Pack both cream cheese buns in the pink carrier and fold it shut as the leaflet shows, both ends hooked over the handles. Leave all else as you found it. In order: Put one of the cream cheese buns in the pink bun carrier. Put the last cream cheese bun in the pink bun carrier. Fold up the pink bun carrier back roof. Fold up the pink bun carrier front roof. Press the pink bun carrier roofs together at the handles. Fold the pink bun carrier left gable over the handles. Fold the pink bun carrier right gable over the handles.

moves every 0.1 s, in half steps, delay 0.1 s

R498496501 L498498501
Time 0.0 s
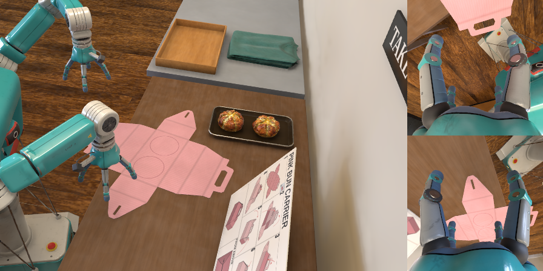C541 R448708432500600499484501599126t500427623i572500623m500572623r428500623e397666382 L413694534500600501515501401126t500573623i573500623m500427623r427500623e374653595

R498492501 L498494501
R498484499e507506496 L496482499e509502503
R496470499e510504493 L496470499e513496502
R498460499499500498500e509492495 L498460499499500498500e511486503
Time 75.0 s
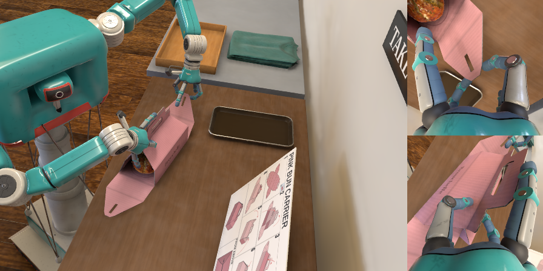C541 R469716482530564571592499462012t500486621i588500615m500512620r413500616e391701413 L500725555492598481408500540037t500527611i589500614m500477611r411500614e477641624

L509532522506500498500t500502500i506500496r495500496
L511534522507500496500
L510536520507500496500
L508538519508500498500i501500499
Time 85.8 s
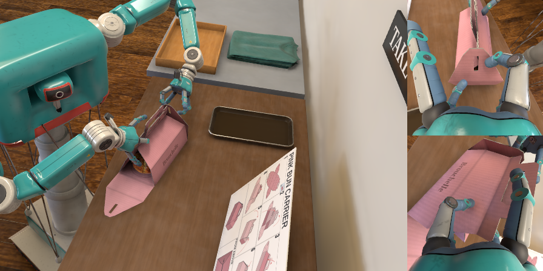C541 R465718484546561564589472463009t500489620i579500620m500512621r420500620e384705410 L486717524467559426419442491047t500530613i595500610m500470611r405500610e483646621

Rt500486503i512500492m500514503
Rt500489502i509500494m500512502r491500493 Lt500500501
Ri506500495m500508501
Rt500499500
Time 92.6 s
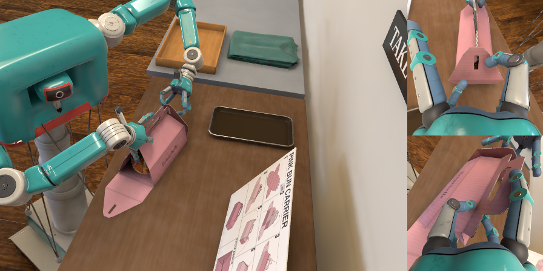C541 R467714484530564571592500462001t500494619i575500622m500508620r419500620e391701413 L486717524467559426419443490047t500530613i595500610m500470611r405500609e483646621

R498518501t500511493m500480486
R496520501
R496522501 Lt500501500
R496522501
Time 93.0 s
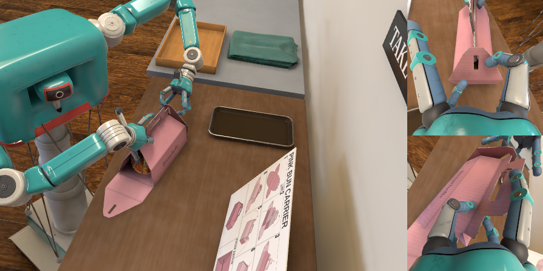C541 R467714484530563571592499462001t500495619i575500622m500509620r419500620e390701413 L486717524467559426419443490047t500531613i595500610m500470611r405500609e483646621

hold
hold
hold
R494522502
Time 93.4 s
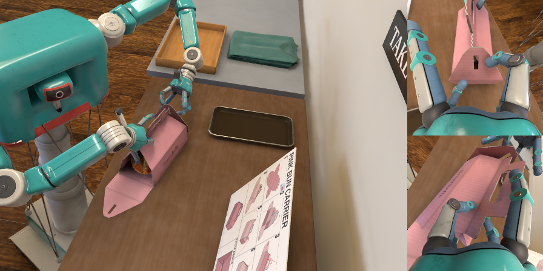C541 R468715484530563572592499461001t500495619i575500622m500510620r419500620e390701413 L486717524467559426419443490048t500531613i595500610m500470611r405500609e483646621

R493524504
R492526502
R492526502
R495526504
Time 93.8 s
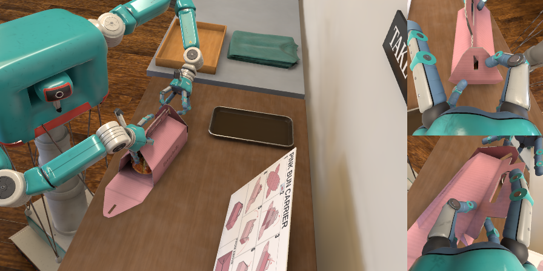C541 R467716484530563572592500461003t500495619i575500622m500512621r419500620e390702413 L486717524467559426419443490048t500531613i595500610m500470611r405500609e483646621

R497524503 Lt500499500
R497520503
hold
Rt500512492m500475483
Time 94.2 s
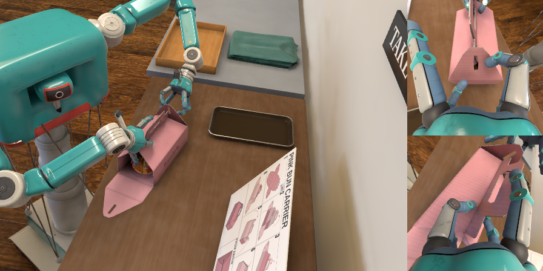C541 R466717484530563572592500461004t500494619i575500622m500512622r419500620e389703413 L486717524467559426419443490047t500530613i595500610m500470611r405500609e483646621

hold
hold
R499514502494500493500t500510493m500477485
R499516502489500484500t500509495m500479487 Lt500501500
R499516502489498483500t500508495m500480488
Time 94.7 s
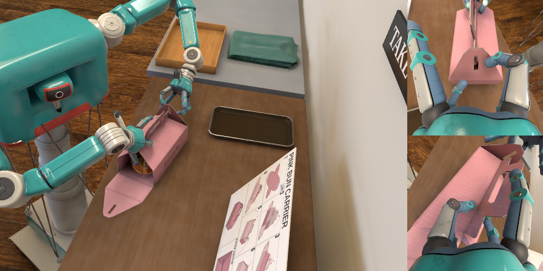C541 R466717484533563570592495461005t500494619i575500622m500513622r419500620e388703412 L486717524467559426419443490047t500530613i595500610m500470611r405500609e483646621

R501514502490498482500m500481488
R501514502490500482500t500508495m500481488
R501514502490500482500t500507496 Lt500500501
R501514502489500483500m500481488
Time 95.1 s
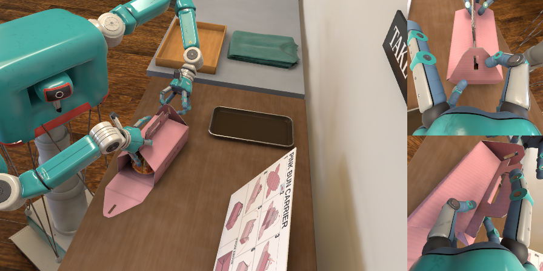C541 R467718484541562567590481462007t500494619i575500622m500514623r419500620e386705411 L486717524467559426419443490047t500530613i595500610m500470611r405500609e483646621

R501512502489500484500m500480489
R498510501493498490500
hold
hold
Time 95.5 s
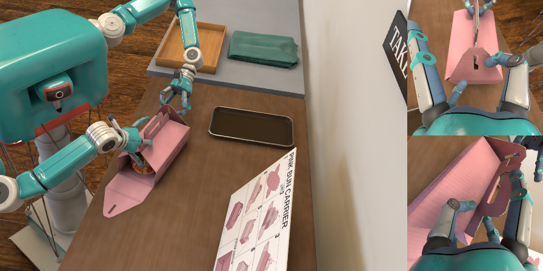C541 R467719484546561564589472463007t500494619i575500622m500515623r419500620e385706411 L486717524467559426419443490047t500530613i595500610m500470611r405500609e483646621

R499508502499500502500t500505498m500482490 Lt500501500
R497506503499500504500t500503499m500485492
R495504504500500506500t500501500m500487494
R495504504502500506500m500489495
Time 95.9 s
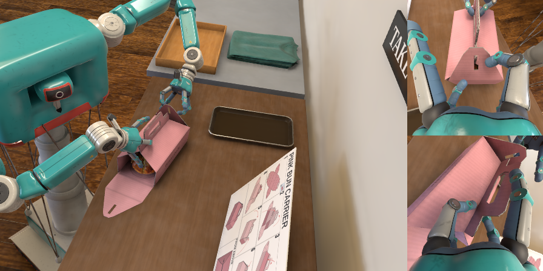C541 R467719484545562565589474463007t500494620i575500622m500515623r419500620e385706411 L486717524467559426419443490048t500531613i595500610m500470611r405500609e483646621

R495504504502498506500t500499500m500490495
R497504503502498506500t500499501i501500500m500491496
Ri502500499r495500497
R497504503499500502500t500499501i502500499m500492497
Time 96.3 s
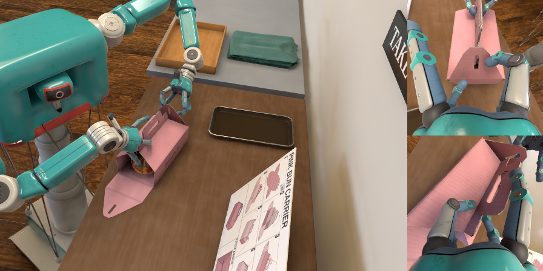C541 R466718484542562566590479462007t500493620i576500622m500514623r419500620e385705411 L486717524467559426419443490048t500531613i595500610m500470611r405500609e483646621

Ri503500498m500493497r495500496
R499504502i503500498
Ri503500498r497500498
Ri503500499
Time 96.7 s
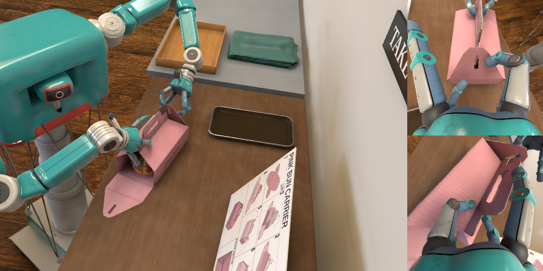C541 R466718485542563566590479462007t500493620i579500620m500514623r416500618e385705411 L486717524467559426419443490048t500531613i595500610m500470611r405500609e483646621

hold
Rr497500498 Lt500499500
Ri501500499m500492496
Rt500504498m500486492
R499502502501500502500t500507496i499500501m500481489r501500500 Lt500500501
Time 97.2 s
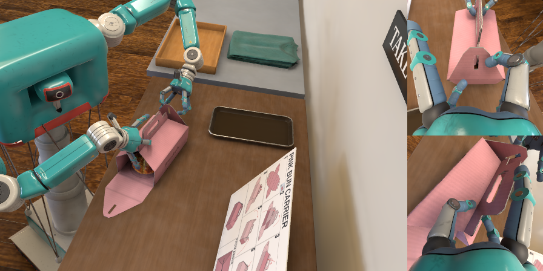C541 R466718485542563566590479462007t500493620i582500619m500514622r412500616e385705411 L486717524467559426419443490047t500530613i595500610m500470611r405500609e483646621

R499502502501500504500i496500502r502500501
R501500502502500508500r502500501
R501500502503500510500i497500501r505500503
R501500502503500511500i497500501r506500503
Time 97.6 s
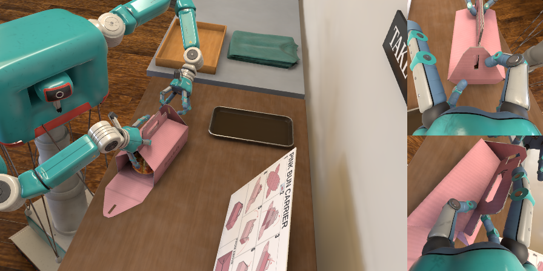C541 R466718485539563567591484462003t500495619i578500621m500512622r415500617e386704411 L486717524467559426419443490047t500530614i595500610m500470611r405500609e483646621

R498500501503500511500 Lt500501500
R498500501503500510500r505500503
R499500502502500506500i499500501r505500502
hold
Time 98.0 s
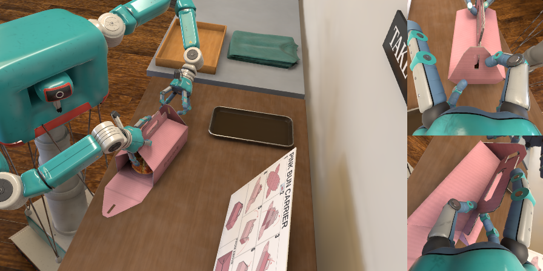C541 R466718485535564568592491461001t500496619i576500621m500510621r422500621e388704412 L486717524467559426419443490048t500531614i595500610m500470611r405500609e483646621

R499500502501498502500
Lt500501500
R499502502500500500500
hold
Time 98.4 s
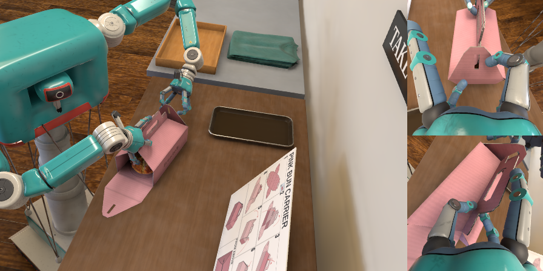C541 R466718485534564569592492462001t500496619i576500622m500510621r425500621e388704412 L486717524467559426419443490048t500531614i595500610m500470611r405500609e483646621

hold
R499502502502500506500
R501500502503500511500
R501500502504500513500
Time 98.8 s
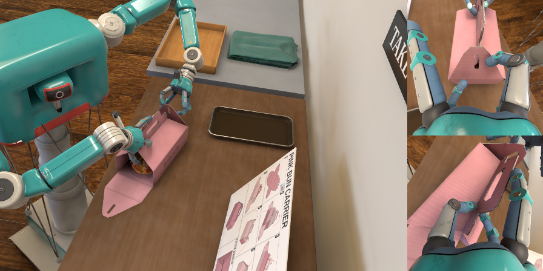C541 R466718484532564570592496462001t500496619i576500622m500510621r425500621e389703413 L486717524467559426419443490048t500532614i595500610m500470611r405500609e483646621

R500500500506500513500
R500502500506500513500
R502502499503500511500 Lt500499500
R500500500502500508500
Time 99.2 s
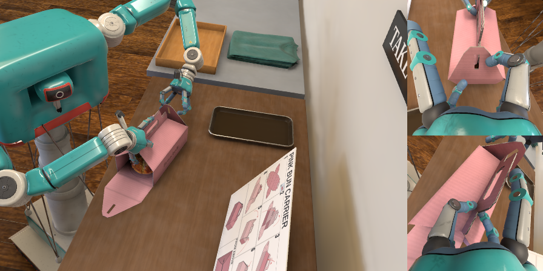C541 R467718484526564572592505462000t500495619i576500622m500509620r425500621e390703413 L486717524467559426419443490048t500532614i595500610m500470611r405500609e483646621

hold
R499502502
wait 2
R500502500
R502502499
R504502499
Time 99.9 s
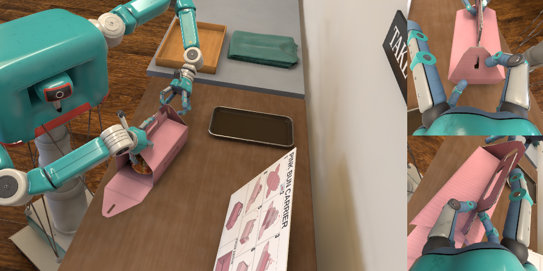C541 R467718484525564573592508462000t500495619i576500622m500508620r425500621e391702414 L486717524467559426419443490047t500531614i595500610m500470611r405500609e483646621

R504502499
R504502499t500507496m500488493
hold
hold
